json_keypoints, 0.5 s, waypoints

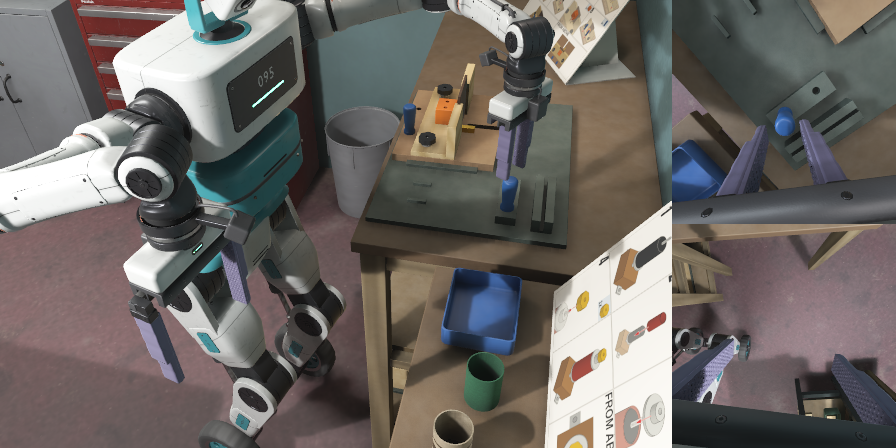R 346 -448 1101, 0 0 -100, 0 -100 0, 128. L 548 197 986, 0 0 -100, 30 96 0, 42. Base. Camera 775 -795 1707, -41 64 -65, 87 48 -7
{"right": {"points": [346.2, -448.0, 1221.1, 346.2, -373.9, 1101.1, 346.2, -521.9, 1101.1]}, "left": {"points": [548.2, 197.3, 1106.3, 557.0, 226.9, 986.3, 538.6, 167.5, 986.4]}, "base": [0.0, 0.0, 0.000]}

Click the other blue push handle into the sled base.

{"right": {"points": [346.2, -448.3, 1220.8, 346.2, -374.2, 1100.9, 346.2, -522.2, 1100.8]}, "left": {"points": [549.8, 198.9, 1048.0, 559.4, 228.4, 928.0, 541.0, 169.0, 928.0]}, "base": [-0.1, 0.0, 0.000]}
